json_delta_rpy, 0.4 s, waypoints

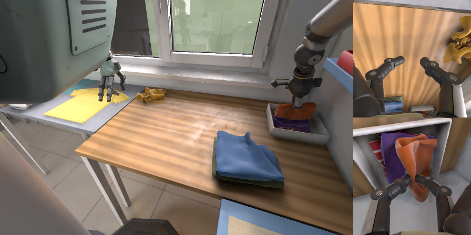R 448 -687 110, 21 -27 -94, 92 -27 29, 1, tips 0 -9 144, 23 103 128, 0 10 145, -23 103 129. L 522 83 160, 4 -12 -99, 95 -29 8, 28, tips 0 24 145, 23 -103 129, 0 -22 146, -23 -103 129. Base. Camera -160 -244 482, 81 8 -58, 6 -100 -5

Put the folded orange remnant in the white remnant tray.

{"right": {"position": {"x": -16.8, "y": 5.8, "z": -11.3}, "rotation": {"roll": 0.7, "pitch": 3.7, "yaw": -0.4}, "grip": 0.00, "thumb": {"thumb_x": 0.0, "thumb_y": 5.5, "thumb_z": -2.6}, "index": {"index_x": 0.0, "index_y": 0.1, "index_z": -0.1}, "middle": {"middle_x": 0.0, "middle_y": -8.8, "middle_z": -3.2}, "ring": {"ring_x": 0.0, "ring_y": 1.4, "ring_z": -1.6}}, "left": {"position": {"x": 0.0, "y": -0.1, "z": 0.0}, "rotation": {"roll": -0.1, "pitch": 0.0, "yaw": 0.0}, "thumb": {"thumb_x": 0.0, "thumb_y": 0.2, "thumb_z": 0.0}, "index": {"index_x": 0.0, "index_y": 0.8, "index_z": 0.0}, "middle": {"middle_x": 0.0, "middle_y": 0.5, "middle_z": 0.0}, "ring": {"ring_x": 0.0, "ring_y": 0.9, "ring_z": 0.0}}}
